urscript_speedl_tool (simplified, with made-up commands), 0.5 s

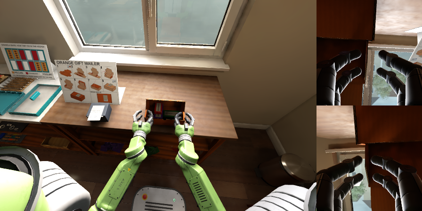R 142 585 392, 10 21 97, -99 -3 11, 14, tips 18 -19 145, 18 11 145, -18 14 145, -18 -19 146. L -80 589 410, 5 24 97, -100 3 5, 29, tips 18 23 146, 18 -22 147, -18 -22 146, -18 22 146. Base. Head 5 51. Camera 707, 0 78 63, 100 0 0

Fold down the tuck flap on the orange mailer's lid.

right: speedl(in_tool([-0.059, 0.022, -0.049, -0.10, 0.24, -0.46]), a=5)
right: rq_move(187)
right: set_thumb([0.000, -0.002, 0.002])
right: set_index([0.000, 0.005, 0.001])
right: set_middle([0.000, 0.000, 0.000])
right: set_ring([0.000, 0.003, 0.002])
left: speedl(in_tool([-0.019, 0.067, -0.004, -0.04, 0.55, 0.35]), a=5)
left: rq_move(85)
left: set_thumb([0.000, 0.042, 0.000])
left: set_index([0.000, -0.041, 0.000])
left: set_middle([0.000, -0.042, 0.000])
left: set_ring([0.000, 0.042, 0.000])
set_base([0.000, 0.000, 0.000])
set_head([0.00, 0.00])
